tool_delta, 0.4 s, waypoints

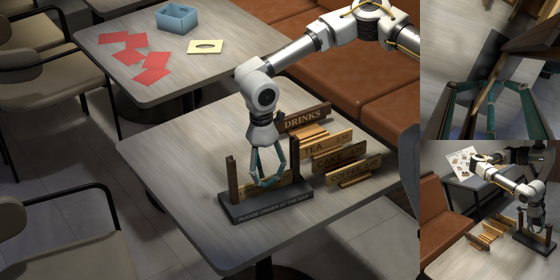R 41 1191 1371, 0 100 -3, 35 -3 -94, 2, tips 0 -11 198, 5 4 197, -2 4 198. Camera 2005, -5 60 80, 100 9 0

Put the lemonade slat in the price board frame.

R500500502500500500516t500514495i486491493m514487492
